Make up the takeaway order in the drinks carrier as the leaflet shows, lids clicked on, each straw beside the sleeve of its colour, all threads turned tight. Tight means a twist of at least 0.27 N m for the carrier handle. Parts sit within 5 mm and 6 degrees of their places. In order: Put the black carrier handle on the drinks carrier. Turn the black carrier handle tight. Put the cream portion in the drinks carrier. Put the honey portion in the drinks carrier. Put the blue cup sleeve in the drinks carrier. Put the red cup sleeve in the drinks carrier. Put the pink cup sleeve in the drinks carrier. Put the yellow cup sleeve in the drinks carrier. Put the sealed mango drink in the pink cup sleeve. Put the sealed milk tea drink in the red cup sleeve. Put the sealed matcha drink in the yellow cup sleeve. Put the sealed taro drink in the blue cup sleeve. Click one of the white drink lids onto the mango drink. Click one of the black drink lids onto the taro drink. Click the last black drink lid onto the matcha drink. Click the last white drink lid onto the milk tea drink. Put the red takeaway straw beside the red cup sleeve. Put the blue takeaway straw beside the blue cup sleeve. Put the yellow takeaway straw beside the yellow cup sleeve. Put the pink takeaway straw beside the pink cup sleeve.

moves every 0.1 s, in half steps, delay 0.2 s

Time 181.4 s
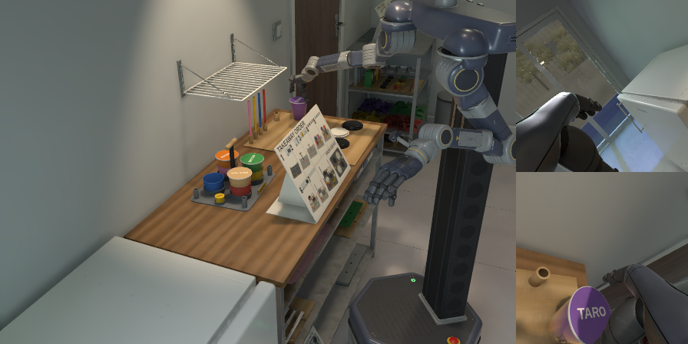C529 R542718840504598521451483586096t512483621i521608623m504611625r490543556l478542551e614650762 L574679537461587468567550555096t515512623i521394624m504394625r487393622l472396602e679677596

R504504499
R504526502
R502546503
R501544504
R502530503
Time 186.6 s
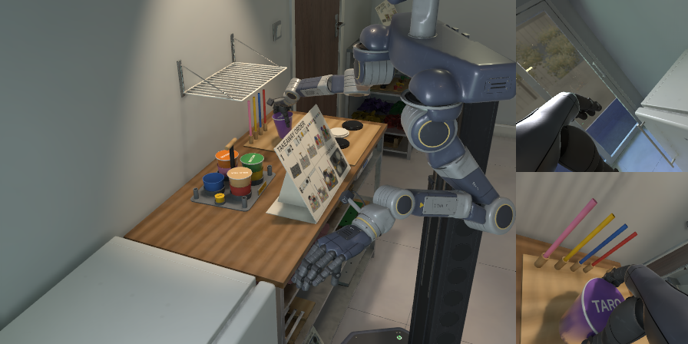C529 R519717767506598521459483589083t514500626i524602625m506595626r489543556l478542551e584650683 L525680460459587472572550549096t515512623i521394624m504394625r487393622l472396602e635676512

hold
R490494477 B500500500
R474486446
R466476418
R467468404e528516489
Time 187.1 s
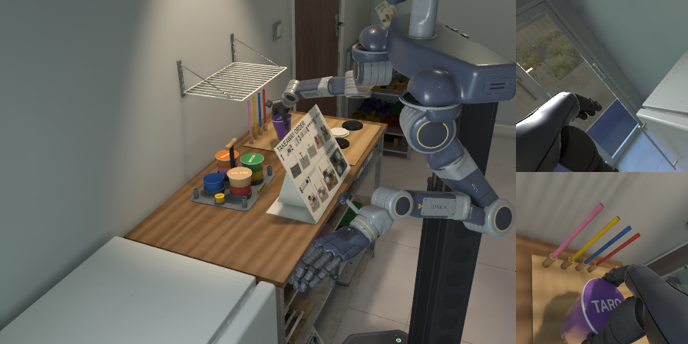C529 R517718762505598521459483590083t514500625i524602625m506595626r489543556l478542551e584650680 L524679460459586471572550548096t515512623i521394624m504394625r487393622l472396602e633676509

R472468400e523512490
R477470403e518512490
R478470405e512514490
R479468402e503512492
R479466399t501523502e499512493
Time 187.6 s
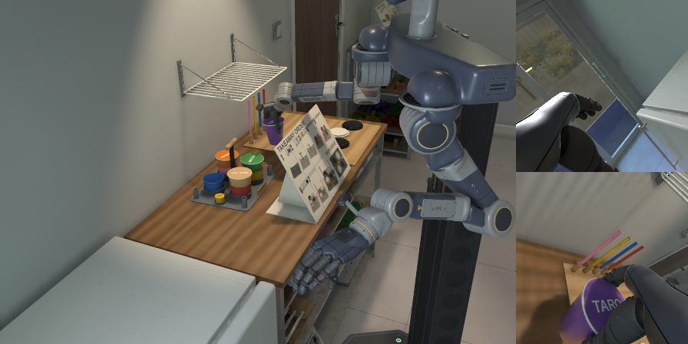C529 R508710737505597522459482589083t514500625i524602625m506595626r489543556l478542551e591655676 L524680459459587472572550549096t515512623i521394624m504394625r487393622l472396602e633676509

R479466399e490510495
R479466399e483508496
R479466402e477508498
R479468402e467508499
R476468402e459506498
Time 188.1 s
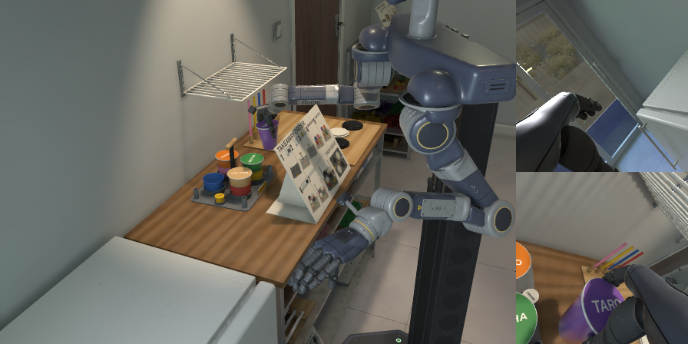C529 R502702709505598522459482589085t514498625i524601625m506595626r489543556l478542551e590658674 L524679459459587472572550549096t515512623i521394624m504394625r487393622l472396602e633676509

R473468402e448504498
R469470403e436504497
R460474405t502525502i498484504m500484500e425502493
R453478409e414500487
R441486416e406496481
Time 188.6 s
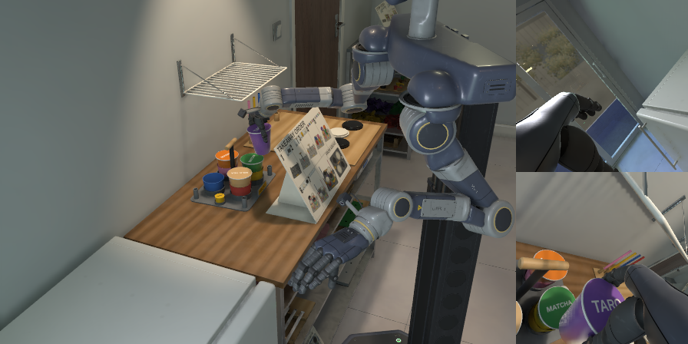C529 R494694683505598521459483590085t514498625i524602625m506595626r489543556l478542551e578660673 L524680459459587472572550549096t515512623i521394624m504394625r487393622l472396602e633677509

R430496426e403492473
R422504435500502500500e403488468
R416510446e408486461
R412516460500502500500e414482456
R410522475500502500500e420478453
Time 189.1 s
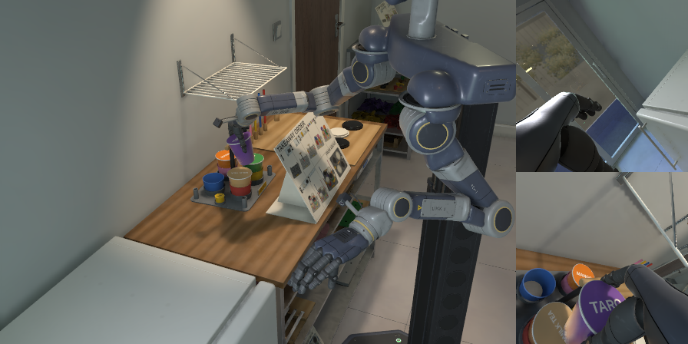C529 R474694662506598521460483590086t515498625i524602625m506595627r489543556l478542551e553659667 L524680459459587472572550549096t515512623i521394624m504394625r487393622l472396602e633676509

R412528499501504502500e431478457
R422534526500506503500t500524502i498483503m501483499e445478461
R446538557500506503500e469484477
R475540578501504502500e489492494
R496542572501504502500
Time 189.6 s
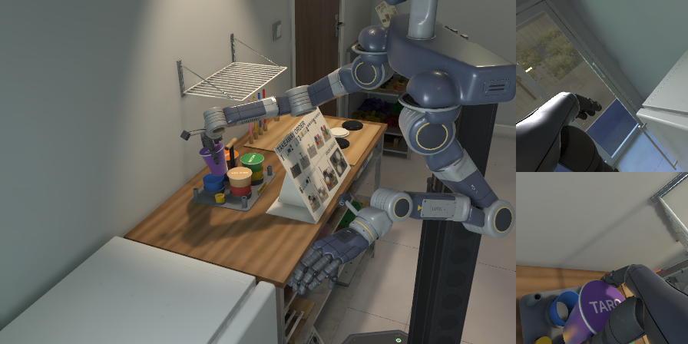C529 R450702662508598520464484592086t515498625i524602626m506595627r489543556l478542551e532653654 L523679459459587472572550549096t515512623i521394624m504394625r487393622l472396602e633676509

R506540550
R507524526
R504504507501500502500t499524502i498484503
hold
hold
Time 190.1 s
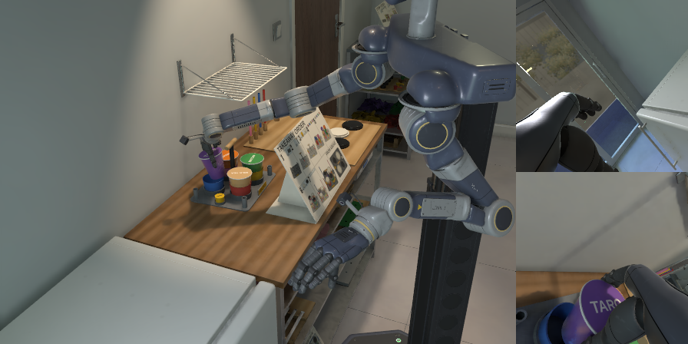C529 R449713675508598521466483593085t515498625i524601626m506595627r489543556l478542551e531654653 L524679459459587472572550549096t515512623i521394624m504394625r487393622l472396602e634676509

hold
hold
hold
R506494500
hold
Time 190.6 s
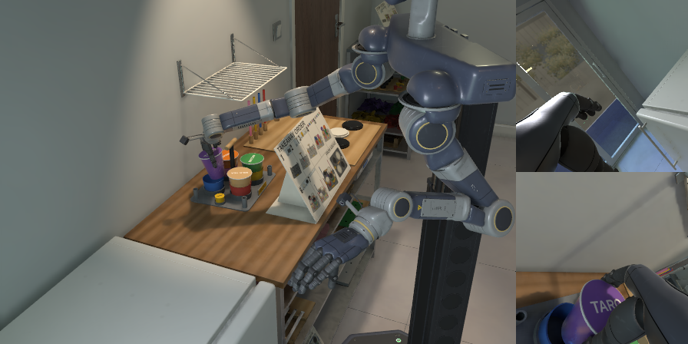C529 R449713675507598521466483593086t514498625i524602626m506595627r489543556l478542551e531654653 L524679459459587472572550549096t515512623i521394624m504394625r487393622l472396602e633676509

hold
R502496499
hold
R500494497500504503500
R498494494501510510500
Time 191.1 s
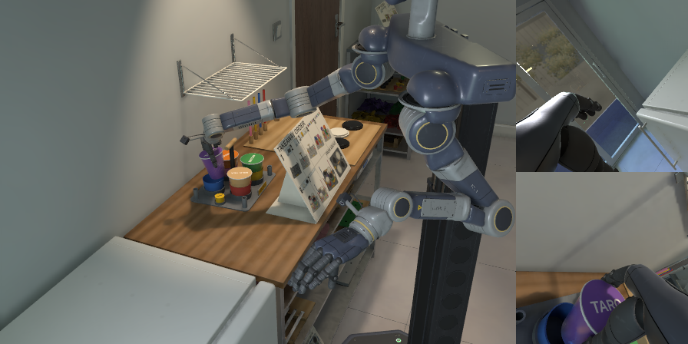C529 R449713676507598521466483593086t514498625i524602626m506595627r489543556l478542551e532654653 L524680459459587472572550549096t515512623i521394624m504394625r487393622l472396602e633676509

R495492494502512514500
R495492494502514514500
R496494495502512511500
hold
hold
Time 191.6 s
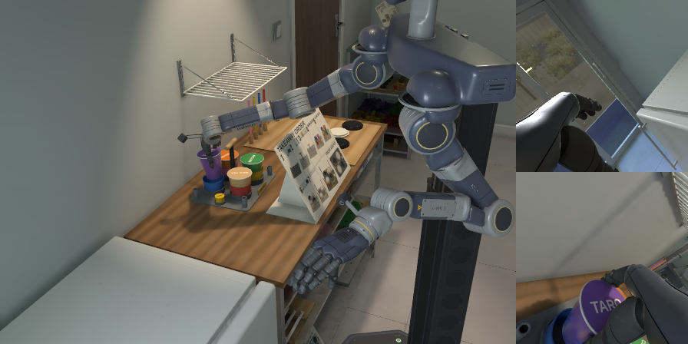C529 R447712675500598521478479595085t514498625i524601626m506595627r489543556l478542551e531654652 L524680459459587472572550549096t515512623i521394624m504394625r487393622l472396602e633676509

hold
R500498497
R499504498
R500514497
R503524497499500498500
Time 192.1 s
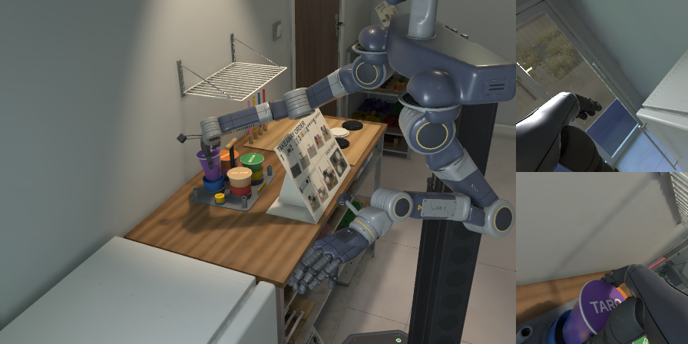C529 R446713675499598522479479595085t514498625i524601626m506595627r489543556l478542551e530654651 L524679459459587472572550549096t515512623i521394624m504394625r487393622l472396602e634676509

R507530499
R509530498
R509530498
R509530498
R509526498
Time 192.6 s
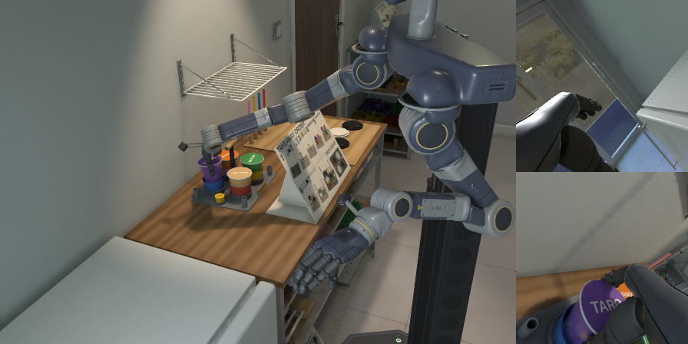C529 R447721674500598521479479596085t514498625i524601626m506595627r489543556l478542551e530656648 L524680459459587472572550549096t515512623i521394624m504394625r487393622l472396602e633676509

R507520499
R506514498
R506510498
hold
hold
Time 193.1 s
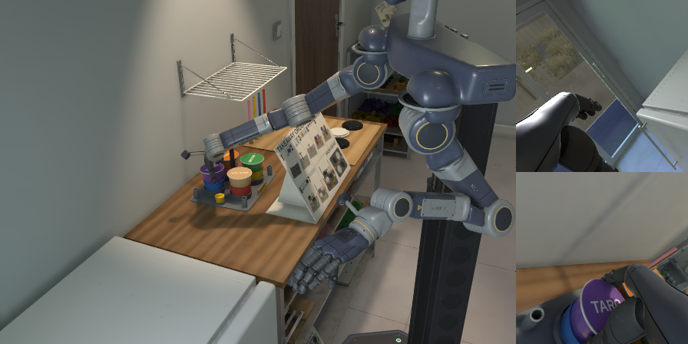C529 R448728674499598521479479596086t514498625i524602625m506595627r489543556l478542551e530658645 L524680459459587472572550549096t515512623i521394624m504394625r487393622l472396602e634676509

hold
R503498497500500500500t498494498i501508497m500508500
Rt496484495i501513495m501513499
Rt496481493i501513495m501514498
R503498500t498486495m501514497
R501500502t500496498i499499501m499507499
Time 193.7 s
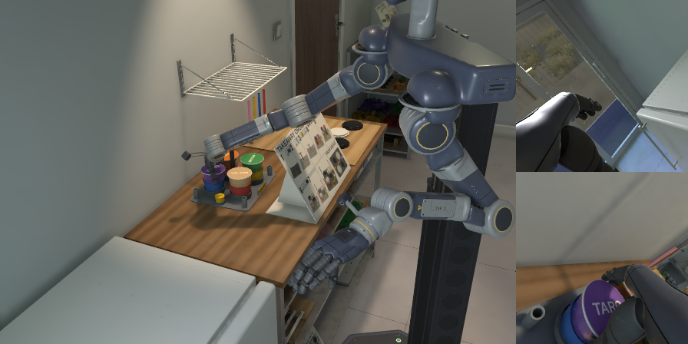C529 R449729674499598521479479595096t511488623i524611622m507604627r489543556l478542551e530659644 L524680459459587472572550549096t515512623i521394624m504394625r487393622l472396602e633676509

Rt501502501i498496501m498502499
R502498499t501504502i498496502m498498500
Ri498498501m498498500
Ri499497501
Ri499499500
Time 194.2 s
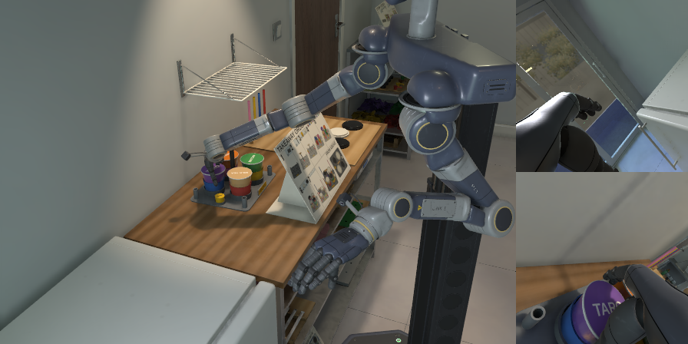C529 R448729674499598521479479595096t511483621i523611622m505612625r489543556l478542551e529659644 L524680459459587472572550549096t515512623i521394624m504394625r487393622l472396602e633676509

hold
Ri500500501
R502496499i500498501
R490482495i500500501
R478468493
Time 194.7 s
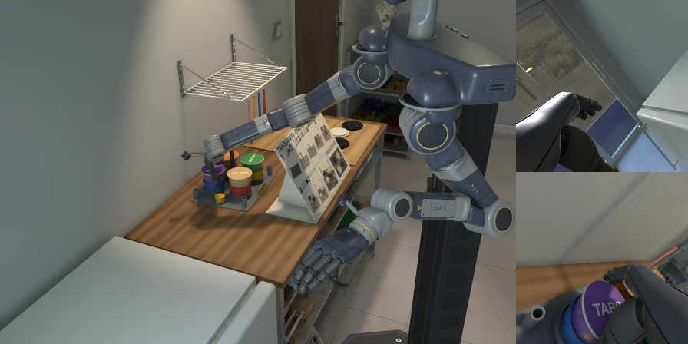C529 R448729674499598521479479596096t511484621i522610623m504612625r489543556l478542551e529659644 L524680459459587472572550549096t515512623i521394624m504394625r487393622l472396602e633676509

R474462491i500503499
R475464490i500501500
R486478493
Ri499500500
Ri500501500
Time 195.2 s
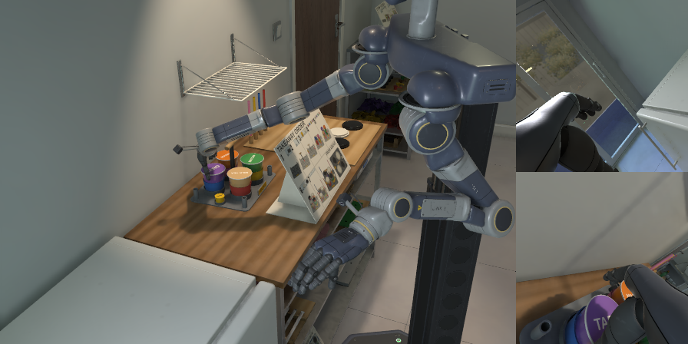C529 R442721672499598521479479595096t511484621i522610623m504612625r489543556l478542551e525654642 L524680459459587472572550549096t515512623i521394624m504394625r487393622l472396602e633676509

hold
hold
hold
Re499508490
Re503516485
R503498500e505518485
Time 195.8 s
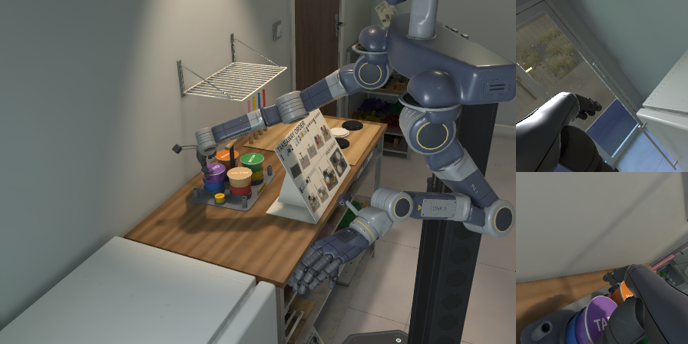C529 R442721672499598521479479595096t511484621i521609623m504612625r489543556l478542551e524654641 L524680459459587472572550549096t515512623i521394624m504394625r487393622l472396602e633676509

Re501516483
Re500512482
Re500512482
hold
hold
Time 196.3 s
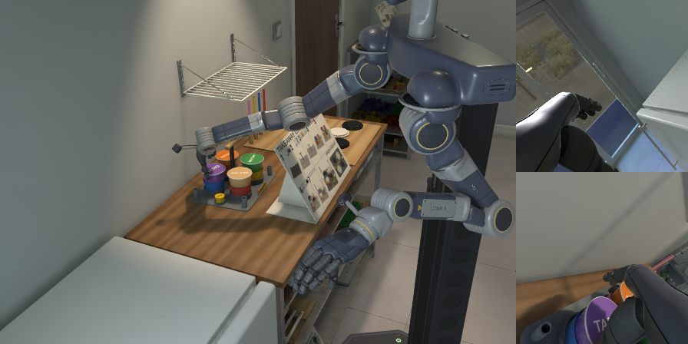C529 R442721673499598521479479596096t511484621i521609623m504612625r489543556l478542551e526658637 L524679459459587472572550549096t515512623i521394624m504394625r487393622l472396602e633676509

hold
R499472490500498500500
R500444482500496500500
R516426473497498500500
R538418470496500498500
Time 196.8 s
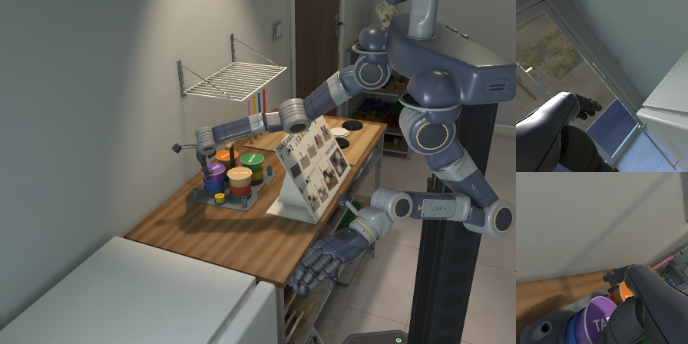C529 R442719672499598521478479595096t511484621i521609623m504612625r489543556l478542551e526660637 L524680459459587472572550549096t515512623i521394624m504394625r487393622l472396602e633676509

R558422481496500498500
R572434498496498498500
R584456520496494498500
R588478540494488500500
R587496554494486500500
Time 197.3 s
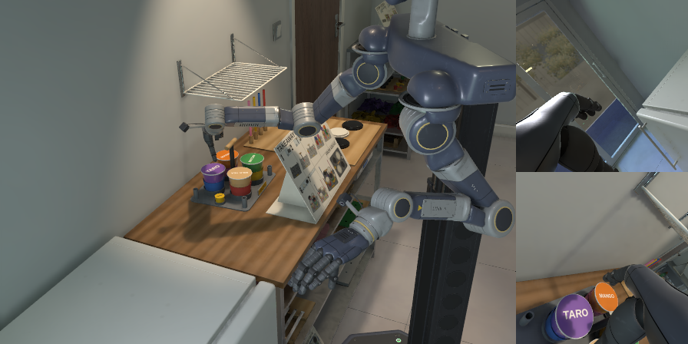C529 R453698666499598518477482596096t511484621i521609623m504612625r489543556l478542551e537667644 L524680459459587472572550549096t515512623i521394624m504394625r487393622l472396602e633676509

R583508563496484498500
R577516568497482500500e586534505
R573520569497480500500e582528497
R572524570497480500500e575524488
R569524573496480501500
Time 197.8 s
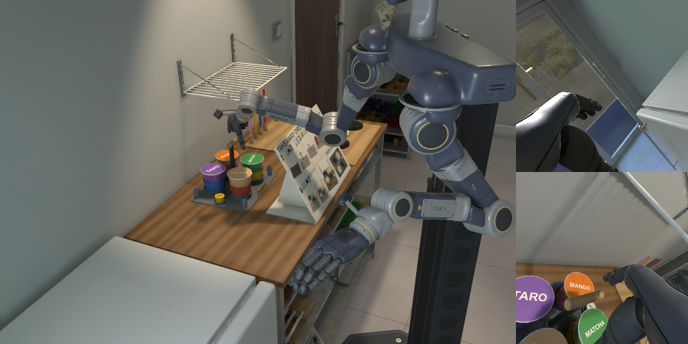C529 R476697682497599514463486592096t511484621i521609623m504612625r489543556l478542551e561678648 L524680459459587472572550549096t515512623i521394624m504394625r487393622l472396602e633676509

R567524574496480501500
R566524576497480500500
R564524577497478500500
R562524578496476501500
R562520581496476501500
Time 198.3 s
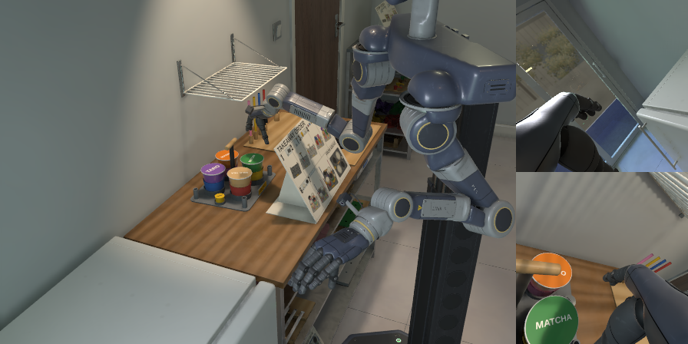C529 R494704702495599509446489583096t511484621i521609623m504612625r489543556l478542551e578683644 L524680459459587472572550549096t515512623i521394624m504394625r487393622l472396602e633677509

R562516581496476498500
R561512582495474497500e503480537
R556506583495470497500e492472546
R552498582495466497500
R552488582496466495500
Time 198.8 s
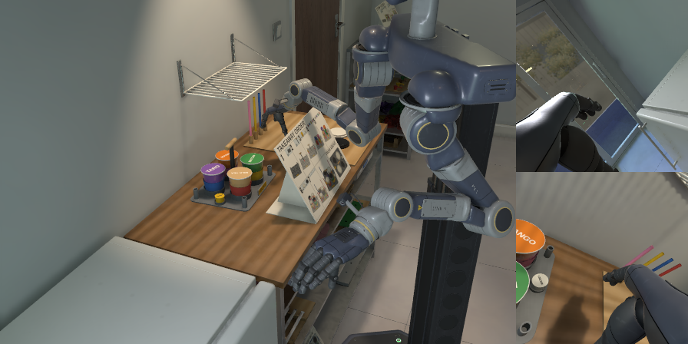C529 R511710725494600503427494569096t511484621i521609623m504612625r489543556l478542551e584680651 L524679459459587472572550549096t515512623i521394624m504394625r487393622l472396602e633677509

R551480577495466494500
R553476568496466493500
R565486547500470494500
R579506527503476495500
R585532506507484496500
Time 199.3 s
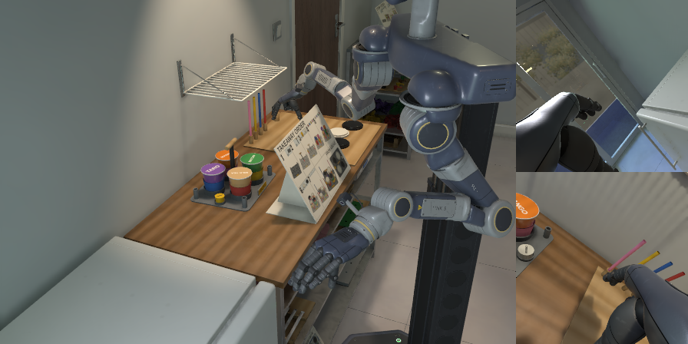C529 R525707747500600496409501542096t511484621i521609623m504612625r489543556l478542551e582662672 L524679459459587472572550549096t515512623i521394624m504394625r487393622l472396602e633676509

R583552489510494499500
R578564480510500502500
R570568477510502502500e516550452
R564576476510502502500e496548453
R557580477508500501500e486538462
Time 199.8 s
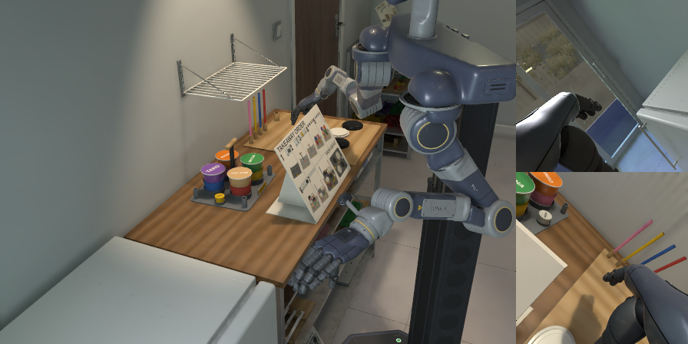C529 R547717749501600502405500530096t511484621i521609623m504612625r489543556l478542551e590665669 L524679459459587472572550549096t515512623i521394624m504394625r487393622l472396602e633677509

R542574482506498500500e483520480
R525560489504496499500e482504497
R512534495e489498502
hold
hold
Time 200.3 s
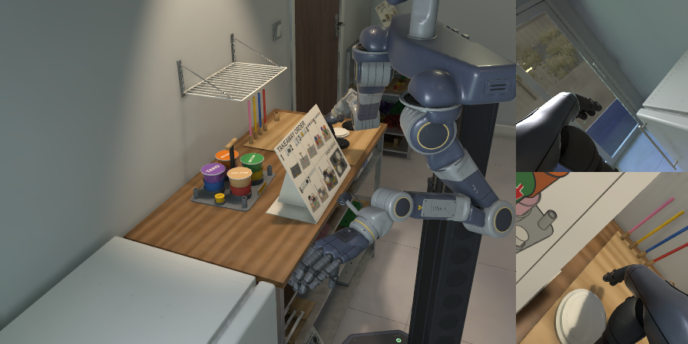C529 R560738745500600509404497529096t511484621i521609623m504612625r489543556l478542551e587673661 L524679459459587472572550549096t515512623i521394624m504394625r487393622l472396602e633677509

R500496497
hold
Ri499501500m500493501
Rt502501501i497499500m500465496r500500501
Rt503503501i495498500m501441475r500500503l501498502
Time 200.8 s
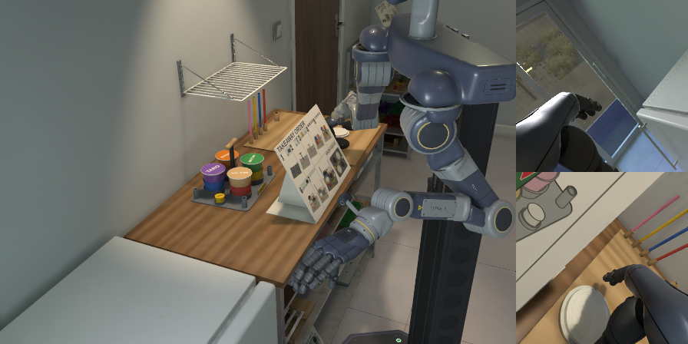C529 R561739744500600509404497529096t511484621i521609623m504612625r489543556l478542551e587673661 L524679459459587472572550549096t515512623i521394624m504394625r487393622l472396602e633676509

Rt504504502i495497501m502445458r501497505l501499503
Rm502469456r500499504l501498507
Rm501490474
Rr500500502
Rm500500496r500500502l500499502
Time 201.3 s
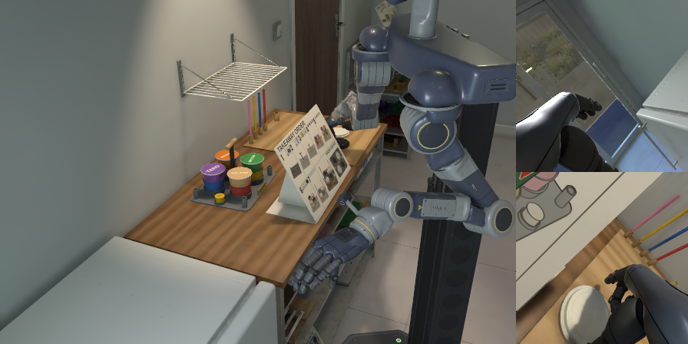C529 R561739745500600509404497529074t515487623i516606623m506546586r490541561l479540554e587673661 L524679459459587472572550549096t515512623i521394624m504394625r487393622l472396602e633676509

Rt500497499i507507498m500500498r500499504l500500501
Rt499492497l500500501
Rt499493497i505506498
hold
hold
